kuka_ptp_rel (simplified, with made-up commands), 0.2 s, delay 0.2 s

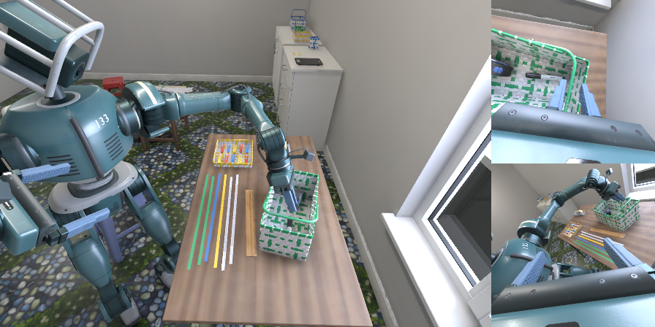R joints 65 31 -25 102 -56 89 -7, 383 -68 440, -27 89 -36, 92 13 -38, 110. L joints 86 68 -83 99 -107 69 67, 549 380 201, 47 2 -88, 49 -83 25, 27. Torso joints 344. Camera 821 -81 770, -56 54 -63, 69 72 1

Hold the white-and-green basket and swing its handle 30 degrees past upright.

R: PTP_REL {A1 -0.01, A2 0.05, A3 0.06, A4 0.16, A5 0.04, A6 -0.04, A7 0.08}
L: PTP_REL {A1 -2.01, A2 -1.53, A3 -0.69, A4 -2.24, A5 -1.25, A6 -2.58, A7 0.00}
